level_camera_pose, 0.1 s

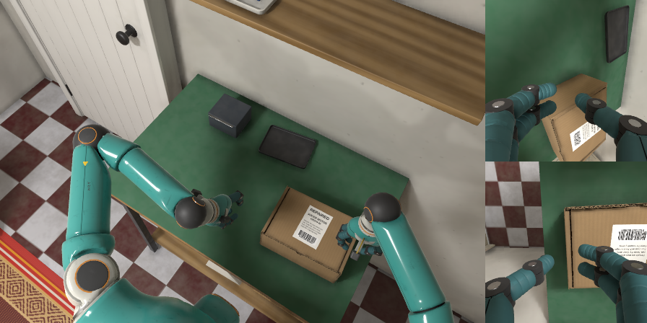R 297 986 332, 2 100 -1, -87 2 49, 27, tips 0 -22 146, 12 22 147, -12 21 147. L -19 1008 449, 41 82 41, 57 -58 59, 20, tips 0 19 145, 12 -19 147, -12 -19 147. Base. Camera 2007, 0 86 51, 100 0 0
R574747333502600499413502549027t500500500i500500500m500500500 L495752362541582541557442559020t500500500i500500500m500500500 B500500500

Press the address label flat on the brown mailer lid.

R575746332502600499413502549027
